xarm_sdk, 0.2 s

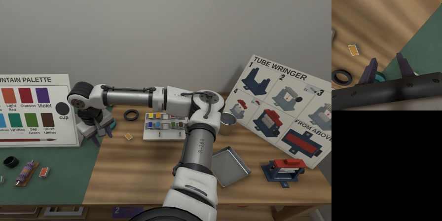R 627 244 70, 1 -1 -100, -76 66 -1, 46. Base. Head 0 45. Camera 251 0 603, 71 0 -71, 0 -100 0
arm.set_servo_cartesian([627.0, 243.9, 69.9, -179.2, 0.1, -130.9])
arm.set_gripper_position(353)
base.move(0.0, 0.0, 0.0)
head.move(0.0, 44.9)

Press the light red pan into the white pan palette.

arm.set_servo_cartesian([599.2, 298.8, 70.6, -179.5, 0.0, -116.3])
base.move(-0.1, -0.1, 0.0)
